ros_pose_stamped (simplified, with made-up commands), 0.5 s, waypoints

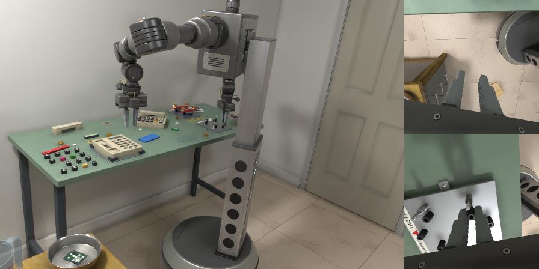R 112 -377 52, 0 0 -100, -91 42 0, 12. L 279 470 237, -1 0 -100, -65 -76 0, 23. Base. Camera -369 1586 692, 28 -89 -35, -94 -33 10
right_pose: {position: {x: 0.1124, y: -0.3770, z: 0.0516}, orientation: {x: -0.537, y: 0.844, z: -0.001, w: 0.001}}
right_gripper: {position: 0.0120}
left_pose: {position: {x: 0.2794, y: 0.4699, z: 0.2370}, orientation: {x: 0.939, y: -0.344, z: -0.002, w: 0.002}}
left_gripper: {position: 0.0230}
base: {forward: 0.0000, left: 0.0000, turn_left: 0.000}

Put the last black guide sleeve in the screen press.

right_pose: {position: {x: 0.1124, y: -0.3765, z: 0.0475}, orientation: {x: -0.533, y: 0.846, z: -0.001, w: 0.001}}
right_gripper: {position: 0.0071}
left_pose: {position: {x: 0.2794, y: 0.4701, z: 0.2368}, orientation: {x: 0.939, y: -0.344, z: -0.002, w: 0.002}}
